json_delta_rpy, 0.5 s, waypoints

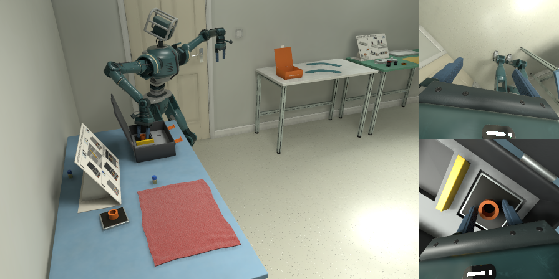R 262 -603 41, 2 -29 -96, -100 -2 -2, 56. L 362 334 334, 0 0 -100, 0 -100 0, 110. Base. Camera 1504 -2018 945, -42 78 -46, 89 46 -3

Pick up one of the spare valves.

{"right": {"position": {"x": -2.9, "y": 5.0, "z": 93.4}, "rotation": {"roll": 0.4, "pitch": 0.0, "yaw": 0.5}}, "left": {"position": {"x": 0.0, "y": 0.0, "z": 0.1}}, "base": {"forward": -0.1, "left": 0.0, "turn_left": 0.0}}
